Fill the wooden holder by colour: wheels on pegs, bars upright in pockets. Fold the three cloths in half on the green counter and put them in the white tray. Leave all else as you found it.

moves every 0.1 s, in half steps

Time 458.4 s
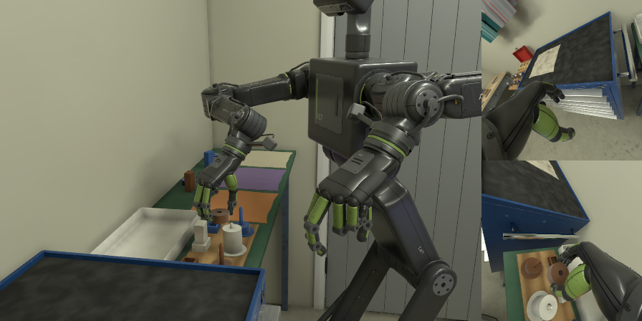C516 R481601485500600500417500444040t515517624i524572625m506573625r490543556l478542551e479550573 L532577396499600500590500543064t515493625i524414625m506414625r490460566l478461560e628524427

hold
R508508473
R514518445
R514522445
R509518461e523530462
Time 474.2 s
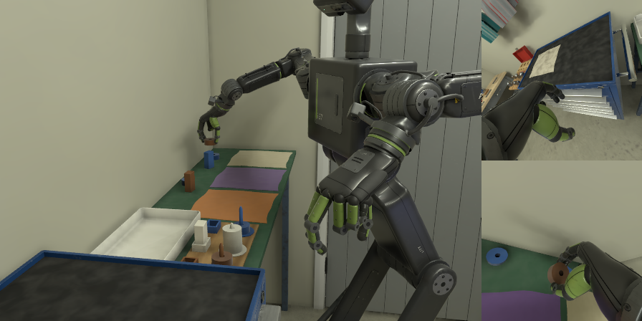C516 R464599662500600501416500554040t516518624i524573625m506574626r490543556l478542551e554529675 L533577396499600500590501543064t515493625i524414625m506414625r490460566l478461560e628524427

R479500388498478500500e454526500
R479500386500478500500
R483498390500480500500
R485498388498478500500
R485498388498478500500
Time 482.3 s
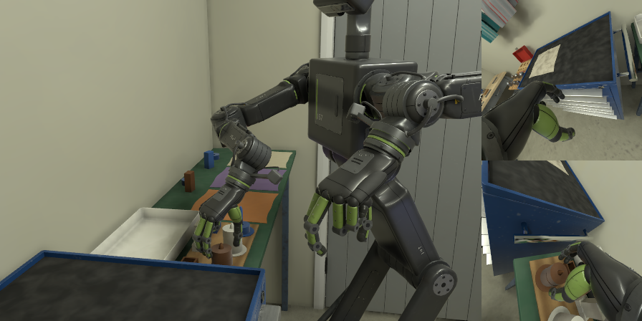C516 R482617473500600500417500444062t515508624i524585626m506585626r490541565l478540559e487565563 L532577396499600500590500543064t515493625i524414625m506414625r490460566l478461560e628524427

R502478502
R502460504l501499501
R499440508
R496430520
R490436553
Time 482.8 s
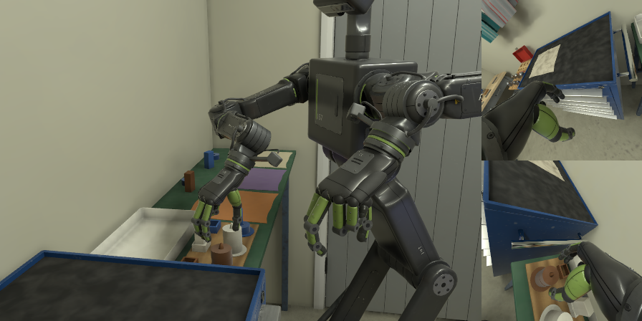C516 R482605474500600500417499444062t515508624i524585626m506585626r490541566l479539560e485560564 L532577396499600500590500543064t515493625i524414625m506414625r490460566l478461560e628524427

R479452587e468476572
R472474604502504498500e469484588
R467488610502508498500e477494592
R467496610500518500500e485500591
R468496606500526500500
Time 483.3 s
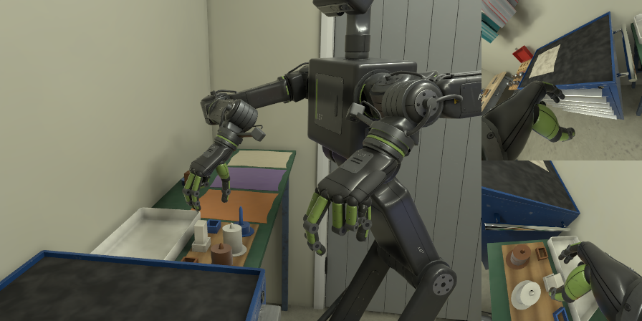C516 R474598500500600500414500450062t515508624i524585626m506585626r490541566l479539560e478557588 L532577396499600500591500543064t515493625i524414625m506414625r490460566l478461560e628524427

R467496608502528500500
R465498608502528500500
R465498608500528500500
R465498608500528500500e511494585
R467498610502528500500e515490583
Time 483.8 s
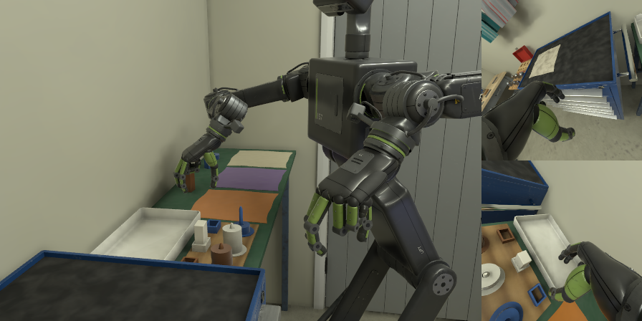C516 R465598528500600500404500474062t515508624i524585626m506585626r490541566l479539560e479557611 L532577396499600500590500543064t515493625i524414625m506414625r490460566l478461560e628524427

R471498610502528498500e521490584
R475500610500528498500e528492582
R477500611500528500500e534492583
R481500613502530500500e538490581
R485498611502530500500
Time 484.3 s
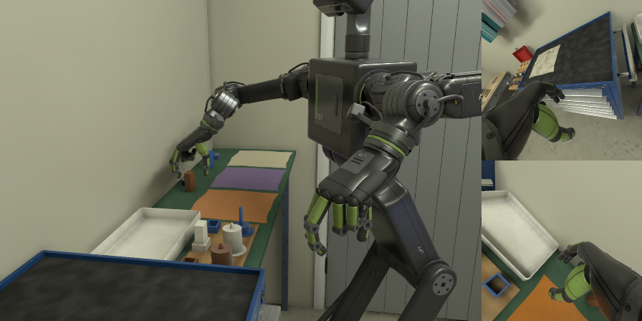C516 R458598557500600500400500500062t515508624i524585626m506585626r490541566l479539560e487555634 L532577396499600500590500543064t515493625i524414625m506414625r490460566l478461560e628524427

R489498611500528500500
R495500612500528500500
R499500612502528500500
R503500613502528500500
R507500613500528500500
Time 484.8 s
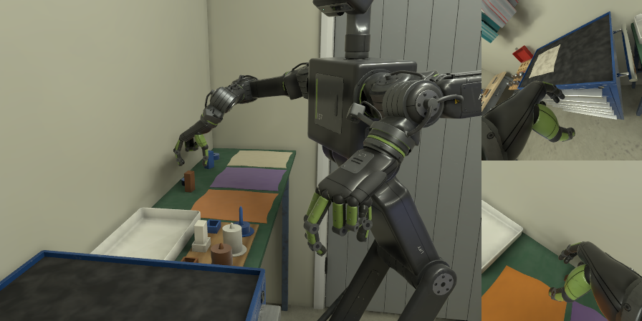C516 R456598587500600500404500526062t515508624i524585626m506585626r490541566l479539560e502551654 L532577396499600500590500543064t515493625i524414625m506414625r490460566l478461560e628524427

R509500611500528500500
R513500613500528500500
R513500611500528500500
R513500611502528500500
R513500611502528500500
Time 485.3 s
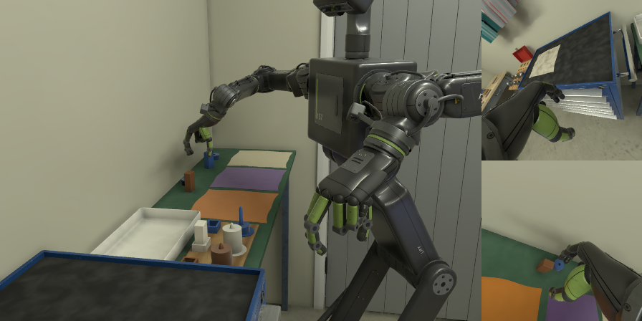C516 R459599617500600500414500550062t515508624i524585626m506585626r490541566l479539560e522543669 L532577396499600500590501543064t515493625i524414625m506414625r490460566l478461560e628524427

R513500611500528500500
R511500611500528500500
R511500611500530500500
R511500611500530500500e555478512
R511500611502528500500e550484508
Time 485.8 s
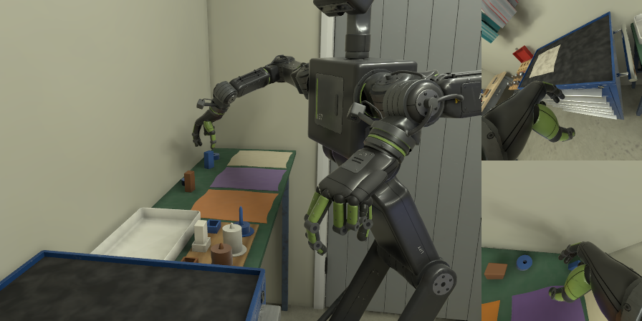C516 R462599644500600500428500570062t515508624i524585626m506585626r490541566l479539560e540535674 L533577396499600500590501543064t515493625i524414625m506414625r490460566l478461560e628524427

R509500609502528500500e542486507
R511502611500528500500
R509500611500526500500
R509502611502520498500
R507502611502514500500
